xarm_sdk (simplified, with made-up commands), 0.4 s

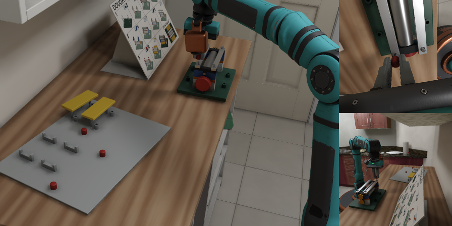R 640 -334 146, 0 0 -100, -97 -22 0, 15. Camera 91 934 807, 38 -74 -55, -87 -49 6
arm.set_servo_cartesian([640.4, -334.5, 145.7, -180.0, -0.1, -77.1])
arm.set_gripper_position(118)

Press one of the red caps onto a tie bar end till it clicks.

arm.set_servo_cartesian([639.7, -336.5, 145.0, -180.0, -0.2, -77.1])
arm.set_gripper_position(3)
